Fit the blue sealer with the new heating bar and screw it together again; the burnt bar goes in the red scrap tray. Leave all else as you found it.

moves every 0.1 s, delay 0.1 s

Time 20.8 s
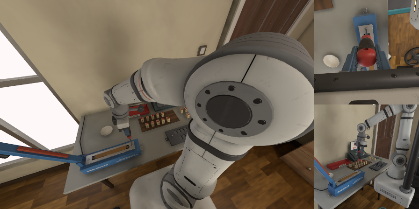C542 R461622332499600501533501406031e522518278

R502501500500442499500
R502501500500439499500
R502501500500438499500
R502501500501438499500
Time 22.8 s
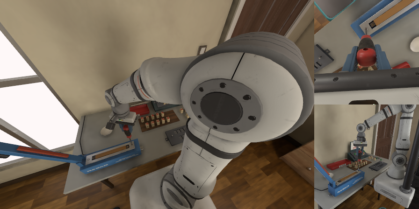C542 R460622333499600500400499494031e521518279

R500501499501464499500
R501501500501486500500
hold
hold
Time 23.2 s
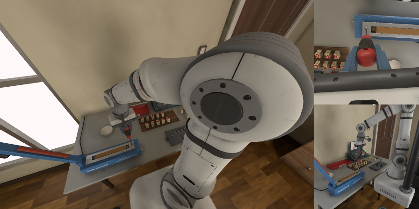C542 R460622333499600500412499452031e521518279

R500498500
R499494500500504499500
R499494501500525499500
R500497501500548500500
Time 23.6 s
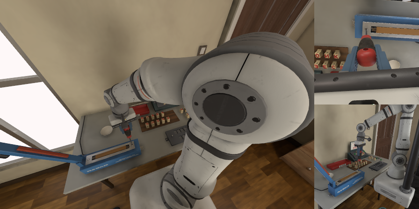C542 R460620333500600500409500458031e521518278

R501500501499559501500
R501500501499560501500
R501499501499560500500
R501499501500561500500
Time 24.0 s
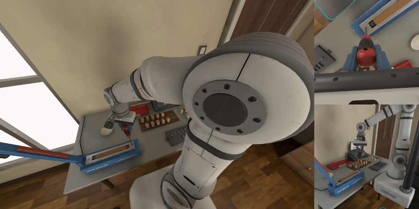C542 R460620333499600500409500540031e522518278

R501500501500561500500
R501500500499560500500
R501500500499560500500
R502499500499561500500
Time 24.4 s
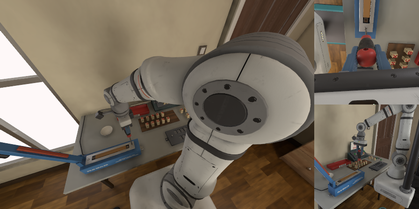C542 R461620334500600500474500597031e522518278

R502499499499561500500
R501500499500561501500
R501500499500561501500
R501500498499561500500
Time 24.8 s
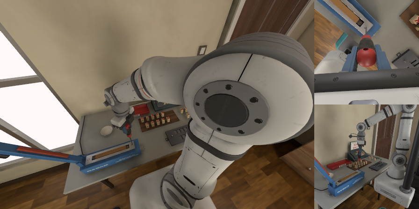C542 R461620333500600501560500580031e522518278

R500500498499561500500
R499500499499560500500
R500499499499560501500
R500499499500561501500
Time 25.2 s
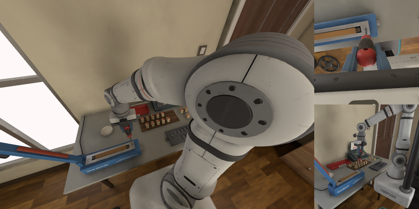C542 R461620333500600500600500504031e522518278

R499500498500561500500
R499500498499561500500
R499500500499561501500
R499499500500557501500
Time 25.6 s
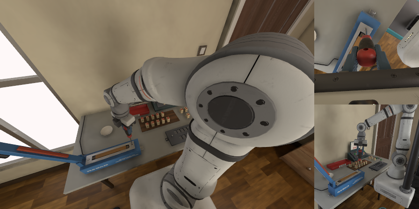C542 R461620332500600500565500424031e522518278

R499499500500536500500
hold
R500500500500502500500
hold
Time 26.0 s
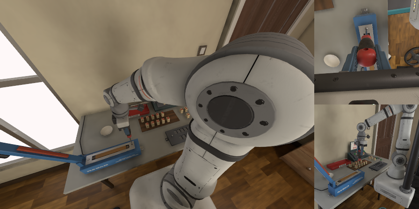C542 R461620332500600500527500404031e522518278

hold
R500503500
R500507500500496500500
R500506500500475500500
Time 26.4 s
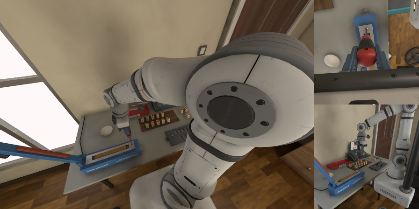C542 R461621332500600500527500404031e522518278

R501502500500453499500
R501501500500442499500
R502501501500439499500
R502501501500438499500
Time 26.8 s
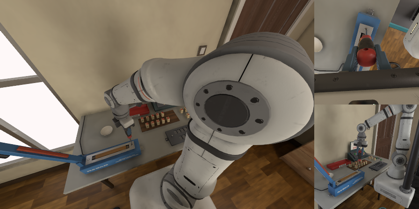C542 R461622332500600500581500442031e522518278

R501501501500439499500
R501501501501439499500
R501501501501438499500
R501501502501438499500
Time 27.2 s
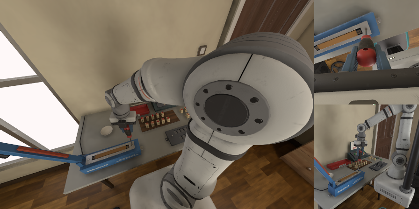C542 R461622333499600500596501528031e522518278

R500501502500439499500
R499501502501439499500
R499501501501439499500
R499501501501439499500
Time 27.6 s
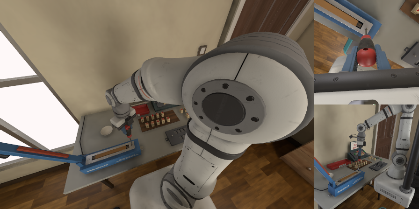C542 R461622333499600500538501592031e521518279

R499501501501438499500
R499501500501438499500
R499501500501439499500
R499501500501439500500
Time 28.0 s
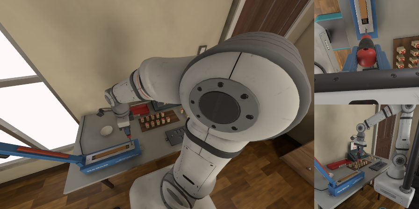C542 R460622334500600500452500587031e521518279

R500501499501438500500
R500501499501438500500
R499501499501439500500
R499501499501439499500
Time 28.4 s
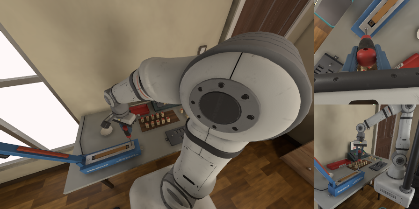C542 R460622333500600500401500517031e521518279

R500501499501443500500
R500501499501463500500
hold
R500501500500497500500
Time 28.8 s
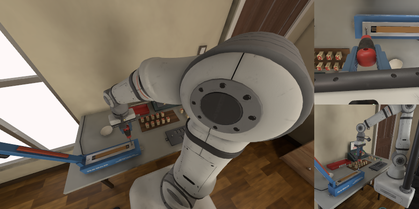C542 R460622333500600500412500453031e521518279

hold
hold
R500498500
R500494500500504500500
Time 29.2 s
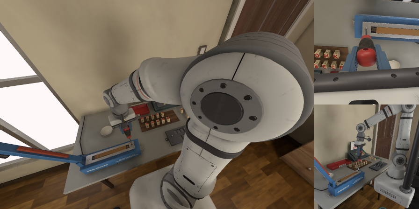C542 R460622333500600500412500452031e521518279

R500494501500525500500
R500497501500548500500
R500500501499558500500
R501500501499560500500
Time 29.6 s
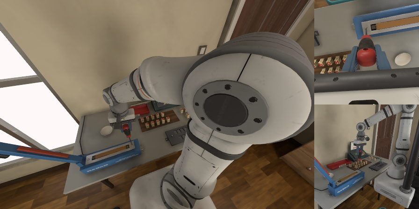C542 R460620333500600500400500497031e522518278

R501499501500561500500
R501499501500561500500
R501500501500560501500
R501500501499561501500
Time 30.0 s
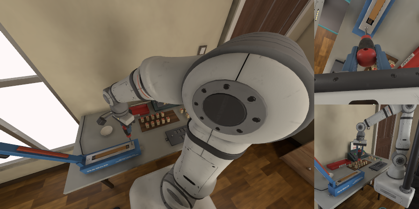C542 R460620333500600500435500576031e522518278

R502500500499561500500
R501500500499561500500
R501500499499560500500
R501499499499560500500
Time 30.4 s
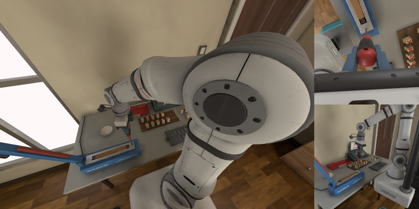C542 R461620334500600500519500598031e522518278

R501499499500561500500
R501500499500561500500
R501500498499561501500
R500500498499561501500
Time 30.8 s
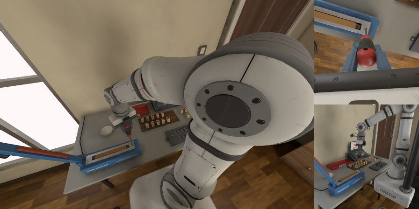C542 R461620333500600500589500546031e522518278

R500499499499561500500
R500499499500560500500
R499500499500561500500
R499500499499561500500
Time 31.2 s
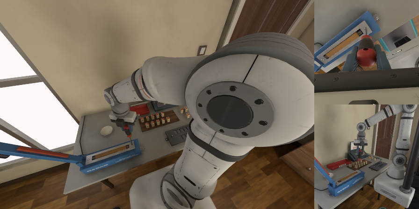C542 R461620333500600500592500460031e523518277

R499501499499561501500
R499502500500557501500
R500503499500536500500
R500505500500509500500
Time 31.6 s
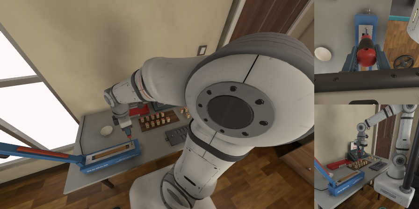C542 R461621332500600500531500405031e522518278

R500504501500477500500
R501502500500453499500
R501501500501441499500
R502501501501438499500
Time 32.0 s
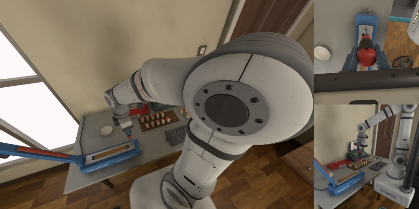C542 R461622332500600500566500425031e522518278

R502501501500438499500
R501501502500439499500
R500501501501438499500
R500501501501438499500
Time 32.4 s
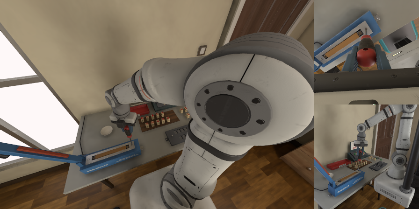C542 R461622333499600500600501505031e522518278

R500501501501438499500
R500501502501438499500
R500501502501438499500
R499501501501438499500
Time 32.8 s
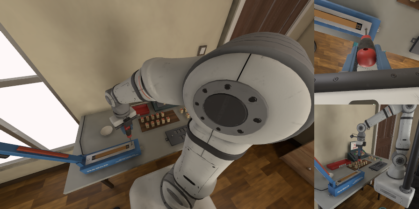C542 R461622333499600500558501582031e521518278

R499501501501438499500
R499501500501438499500
R499501500501439499500
R499501500501438500500
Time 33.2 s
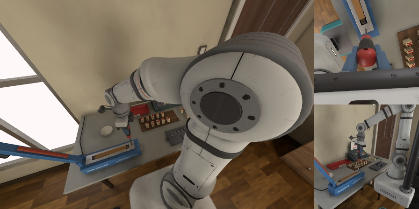C542 R461622333500600500472500596031e521518279

R499501500501438500500
R499501499501438500500
R499501499501438500500
R500501499501438500500
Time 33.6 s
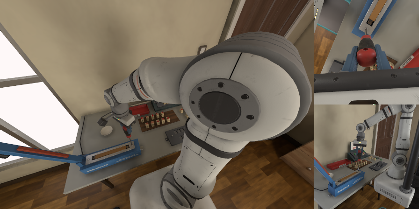C542 R460621333500600500408500538031e521518279

R500501499501438500500
R500501499501443500500
R500501499501463500500
hold
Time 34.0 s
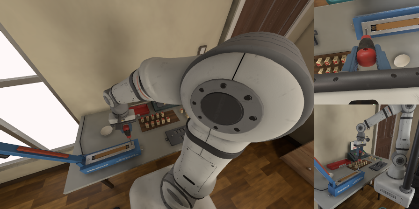C542 R460621333500600500409500458031e521518279

R500501500500497500500
hold
hold
R500498500
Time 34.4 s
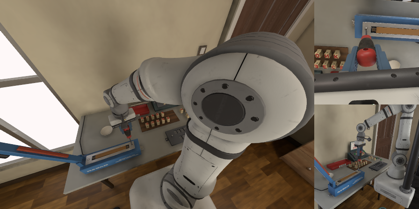C542 R460621333500600500412500453031e521518279

R500494500500503500500
R500494501500524500500
R500497501499547500500
R500500501499559500500
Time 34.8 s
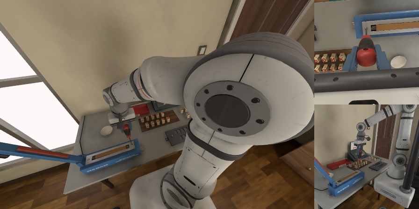C542 R460620333500600500401500485031e522518278

R500500501500561500500
R501499501500561500500
R501499501499560500500
R501500501499560500500
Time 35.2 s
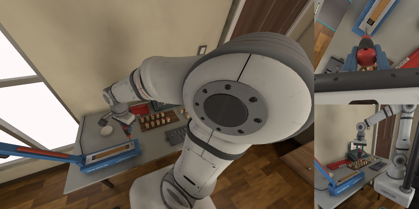C542 R460620333500600500427500568031e522518278

R501500501500561500500
R501500500500561500500
R501499500500561501500
R501500500499561501500
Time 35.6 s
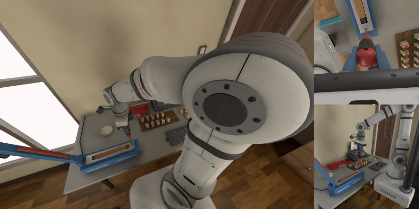C542 R461620334500600500508500600031e522518278

R502500499499561500500
R502500499499561500500
R501499499500560500500
R500499498500560501500
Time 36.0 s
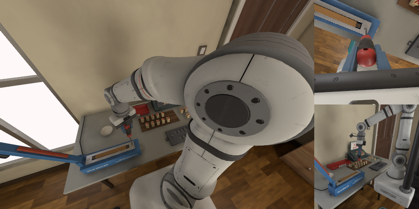C542 R461620333500600500583500556031e522518278

R500500498499561501500
R500500499499561501500
R500500499499561500500
R499500499499561500500
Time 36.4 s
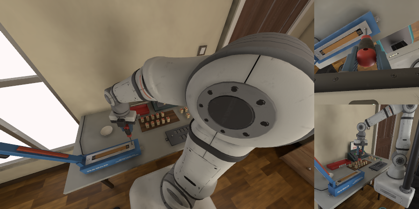C542 R461620333500600500595500470031e523518277

R499500499499561500500
R499500499500561500500
R499501499500556500500
R500504500500536501500
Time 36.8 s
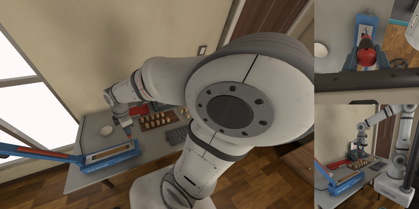C542 R461620332500600500538500408031e522518278

R500506500500509500500
R501504500500477500500
R501502500500453499500
R501501501500441499500
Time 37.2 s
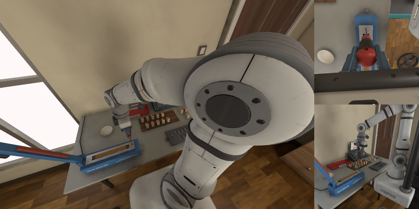C542 R461621332499600500558501418031e522518278

R501501501500438499500
R501501501501438499500
R501501501501439499500
R501501501501439499500
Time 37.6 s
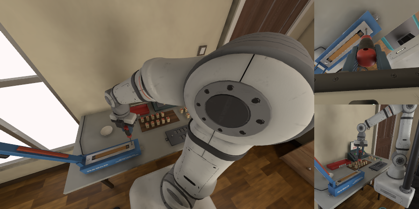C542 R461621333499600500600501494031e522518278

R500501502501438499500
R500501502501438499500
R500501502501438499500
R500501501501438499500
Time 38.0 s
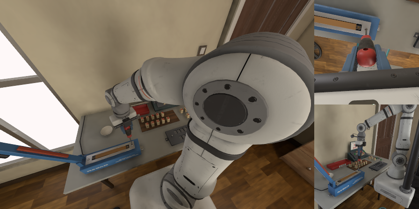C542 R461621333499600500567501575031e522518278

R499501501501438499500
R499501501501438499500
R499501500501438499500
R499501500501438499500
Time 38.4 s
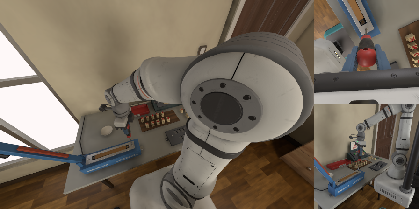C542 R461621333500600500483500599031e521518279

R499501500501438499500
R499501500501438500500
R500501499501438500500
R500501499501439500500
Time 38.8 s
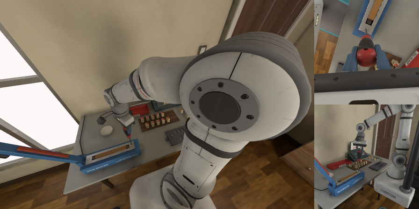C542 R460621333500600500412500548031e521518279

R500501499501439500500
R500501499501438500500
R500501499501442500500
R500501499501463500500
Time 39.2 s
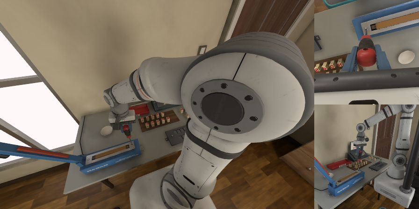C542 R460621333500600500407500464031e521518279

R500501500500485500500
hold
hold
R500498500
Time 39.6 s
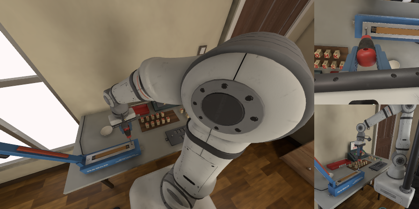C542 R460621333500600500412500452031e521518279

R500494500500504500500
R500494500500525500500
R500497500500547500500
R500500501500558500500
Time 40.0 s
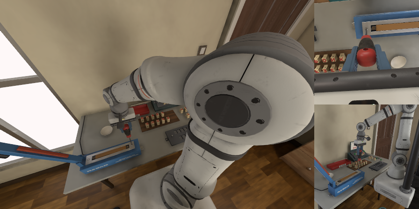C542 R460620333500600500401500486031e522518278

R500500502499561500500
R501500501499561500500
R501499501500561500500
R501499501500561500500
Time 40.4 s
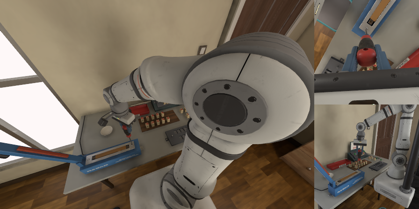C542 R460620333500600500427500569031e522518278

R501499501499560501500
R501500501499560501500
R501500500499561500500
R501500499499561500500
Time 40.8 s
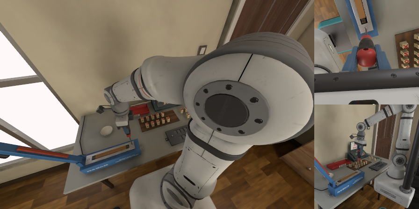C542 R461620334500600500508500600031e522518278

R501500499500561500500
R501499499500561500500
R501499499499561500500
R501500499499560501500
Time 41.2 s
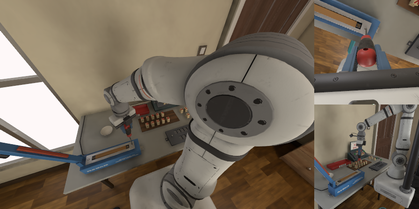C542 R461620333500600500583500556031e522518278

R501500499499560501500
R500500498499561500500
R500500499499561500500
R499500499500561500500
